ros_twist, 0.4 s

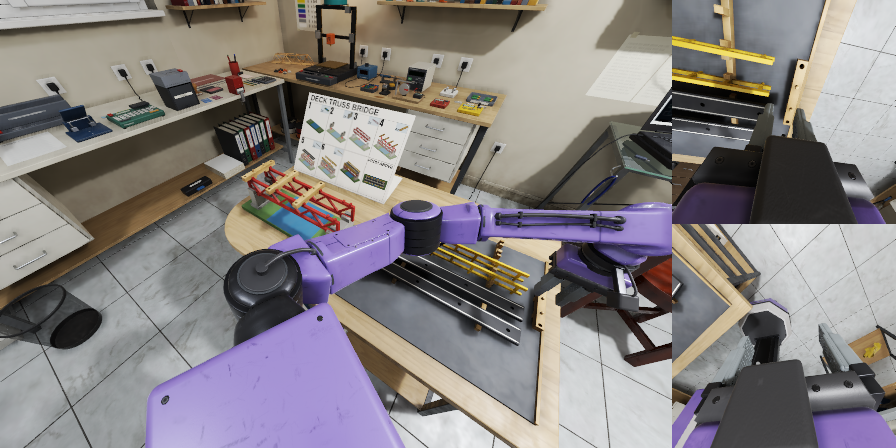R 398 -257 243, 0 0 -100, -1 -100 0, 94. L 611 47 83, -2 0 -100, 46 -89 -1, 30. Head 62 47. Camera 88 70 549, 32 60 -73, 88 -47 0

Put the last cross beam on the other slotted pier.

right_twist: {linear: {x: 0.000, y: 0.000, z: 0.000}, angular: {x: 0.00, y: 0.00, z: 0.00}}
right_gripper: {position: 0.094}
left_twist: {linear: {x: 0.014, y: -0.020, z: -0.034}, angular: {x: 0.00, y: 0.00, z: 0.00}}
left_gripper: {position: 0.030}
head: {pan: 0.00, tilt: 0.00}
